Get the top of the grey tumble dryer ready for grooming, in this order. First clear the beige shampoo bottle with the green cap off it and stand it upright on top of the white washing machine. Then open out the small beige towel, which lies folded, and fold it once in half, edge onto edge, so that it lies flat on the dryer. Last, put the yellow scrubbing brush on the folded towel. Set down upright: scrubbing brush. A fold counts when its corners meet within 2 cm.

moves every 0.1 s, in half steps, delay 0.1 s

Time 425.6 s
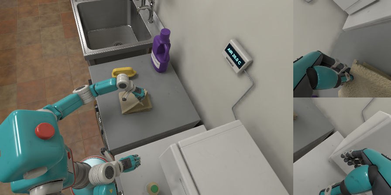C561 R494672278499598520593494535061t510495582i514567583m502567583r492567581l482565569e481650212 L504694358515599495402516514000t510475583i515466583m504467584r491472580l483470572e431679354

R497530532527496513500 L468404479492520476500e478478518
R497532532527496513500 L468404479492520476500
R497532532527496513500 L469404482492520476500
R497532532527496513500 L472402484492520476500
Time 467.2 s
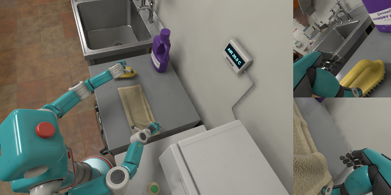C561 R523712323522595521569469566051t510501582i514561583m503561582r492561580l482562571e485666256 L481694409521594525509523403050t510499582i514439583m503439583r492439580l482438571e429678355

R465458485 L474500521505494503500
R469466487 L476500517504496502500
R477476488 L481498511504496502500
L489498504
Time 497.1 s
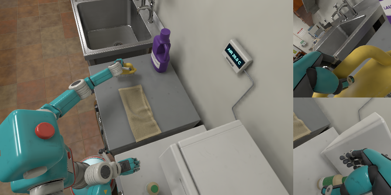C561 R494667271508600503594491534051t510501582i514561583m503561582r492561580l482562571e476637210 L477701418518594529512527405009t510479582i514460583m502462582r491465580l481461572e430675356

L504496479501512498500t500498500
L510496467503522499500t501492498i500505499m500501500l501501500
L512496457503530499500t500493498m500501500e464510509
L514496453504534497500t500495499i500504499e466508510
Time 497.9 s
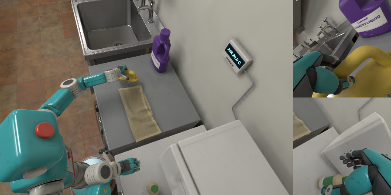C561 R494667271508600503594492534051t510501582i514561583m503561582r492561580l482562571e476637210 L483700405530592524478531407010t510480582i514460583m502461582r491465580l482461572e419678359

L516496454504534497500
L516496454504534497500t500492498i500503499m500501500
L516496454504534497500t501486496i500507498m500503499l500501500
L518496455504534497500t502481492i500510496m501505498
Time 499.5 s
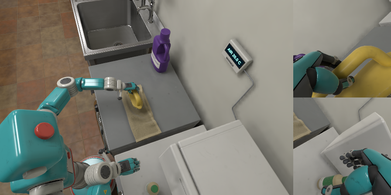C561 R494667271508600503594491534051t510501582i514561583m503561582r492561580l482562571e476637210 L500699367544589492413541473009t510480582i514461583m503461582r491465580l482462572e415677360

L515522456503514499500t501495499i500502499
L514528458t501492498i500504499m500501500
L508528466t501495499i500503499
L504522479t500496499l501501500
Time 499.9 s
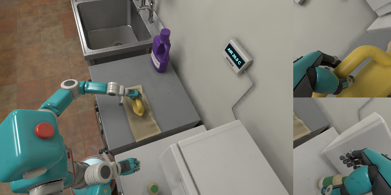C561 R494667271508600503594491534051t510501582i514561583m503561582r492561580l482562571e476637210 L503704360544589490411542479008t510478582i514460583m503461582r491465580l482462572e418679358

L500518491i500504499
L498514495t500497499i500503499
L497510496t500498499
L496504498m500499500
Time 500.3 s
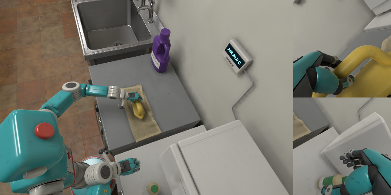C561 R494667271508600503594491534051t510501582i514561583m503561582r492561580l482562571e475637210 L504708358544589490411542479008t510479582i514461583m503461582r491465580l482462572e418682357

Lt500495499i500503499m499500500
Lt500490497i499505498m500501499
Lt501484495i499508498m500503499l500501499
Lt501486495i499508497
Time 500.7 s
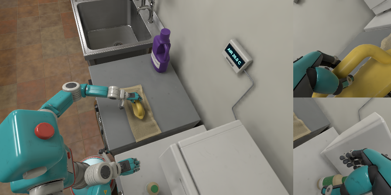C561 R494667271508600503594491534051t510501582i514561583m503561582r492561580l482562571e476637210 L504709359544589490411542479005t510477581i514461582m503462581r491465580l482462572e418682357

Lt501490497i500509497r500501500l501502499
L497498496t500495498i500508497l501501500
L500498496t499498500i500506499m500499501
Lt499499500i500504499m500498501l500499500
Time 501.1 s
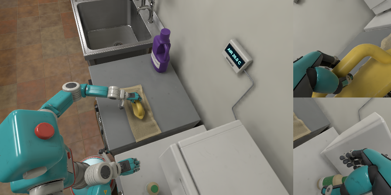C561 R494667271508600503594491534051t510501582i514561583m503561582r492561580l482562571e476637210 L504709358544589490411542479004t510477581i514462582m503464581r491466580l482463572e419682357

Li500503500l500501500
Lt500498500i500502500m500498501l500499500
Lt500499500i500501500
hold
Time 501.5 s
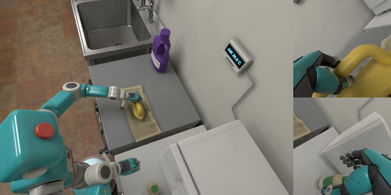C561 R494667271508600503594491534051t510501582i514561583m503561582r492561580l482562571e476637210 L504709358544589490411542479009t510479582i514460583m503461582r491466580l482462572e419682357

L496500498t500499500
L498502499t500499500i500501500
L499504497t500501500i500499500m500499500r500499500l500499500
Lt500503500i500497500m500497500r500496500l500497500
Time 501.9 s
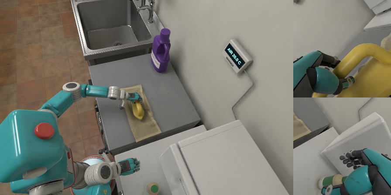C561 R494667271508600503594491534051t510501582i514561583m503561582r492561580l482562571e476637210 L504710358544589490411542479010t509480582i514460583m503461583r491466580l482461572e419683357

L497500496t500505500i500495500m500495500r500494500l500495500
Lt500515500i500483500m500484500r499479500l499485501
Lt500523500i500476500m500479501r500472500l499478499
Lm500480500l498481497
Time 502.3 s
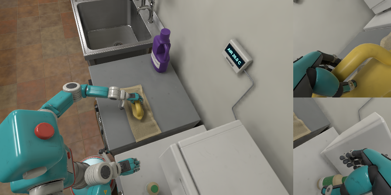C561 R494667271508600503594491534051t510501582i514561583m503561582r492561580l482562571e476637210 L504710358544589490411542479039t509494583i514444584m503446583r491447581l481446573e419683356

L496494498t501510499r501487499l501489496
L492476498i500498499l501495498
L485454499
L477434502e484464519
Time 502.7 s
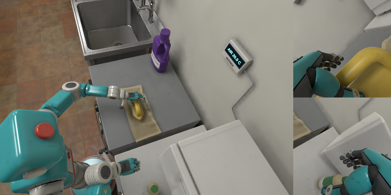C561 R494667271508600503594491534051t510501582i514561583m503561582r492561580l482562571e476637210 L503705358544589490411542479059t510504582i514435583m503435583r491434580l482435570e417681358

L468424506
L453430510503496508500
L439442514505492516500
L431450517507490521500
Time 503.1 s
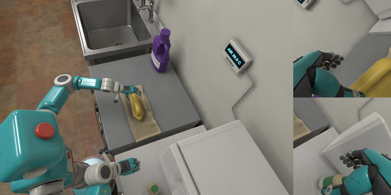C561 R494667271508600503594491534051t510501582i514561583m503561582r492561580l482562571e475637210 L493691361539592493410537477060t510504582i514434583m503435583r492434580l481434569e410671362

L428454518507488521500
L427456517505488521500
L428456518505488521500
L434460516505490521500
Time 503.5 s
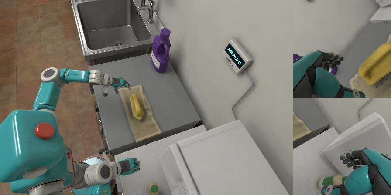C561 R494667271508600503594491534051t510501582i514561583m503561582r492561580l482562571e475637210 L480683365527596500408526472060t510504582i514434583m503435583r492434580l481434569e402664363

L439464514504492518500
L452472512504494513500
L463478506504494511500
L479488503
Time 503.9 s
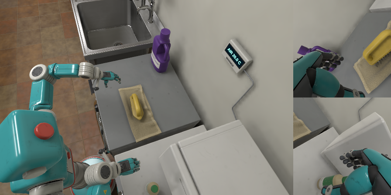C561 R494667271508600503594491534051t510501582i514561583m503561582r492561580l482562571e476637210 L468676368515599504407516467060t510504582i514434583m503435583r492434580l481434569e394657361

hold
hold
L499498497
hold
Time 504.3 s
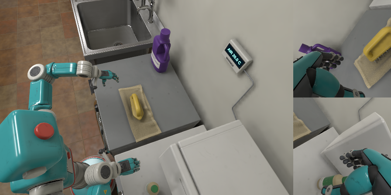C561 R494667271508600503594491534051t510501582i514561583m503561582r492561580l482562571e476637210 L467675369513599505407514466060t510504582i514434583m503435583r492434580l481434569e393656361

hold
hold
hold
hold
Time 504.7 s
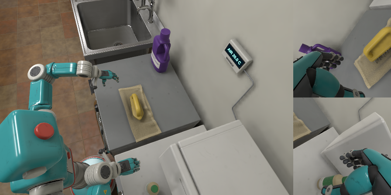C561 R494667271508600503594491534051t510501582i514561583m503561582r492561580l482562571e476637210 L467675369513599505407514466060t510504582i514434583m503435583r492434580l481434569e393656361

hold
hold
hold
hold
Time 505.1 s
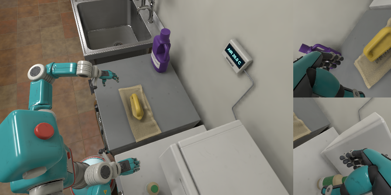C561 R494667271508600503594491534051t510501582i514561583m503561582r492561580l482562571e476637210 L467675369513599505407514466060t510504582i514434583m503435583r492434580l481434569e393656361

done
